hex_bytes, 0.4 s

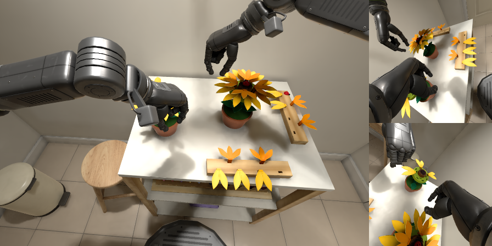R 94 308 428, 0 100 1, -97 -1 23, 7, tips 15 31 125, 15 62 126, 7 44 74, -10 40 66, -22 40 59. L -32 353 271, 0 100 -1, -81 0 -59, 16, tips 15 -25 125, 16 -68 125, 6 -44 74, -10 -40 66, -22 -39 60. Base. Head 5 49. Camera 1359, 0 79 61, 100 0 0

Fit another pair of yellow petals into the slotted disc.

6BF62282C805822A1FEE1800800800800800800800800800800800800800800800AFD5D4A5F7F77FCB76EA57FC7D28067F57E480D7FE7FF7F58018007FD7FA7F57FF800800800800800
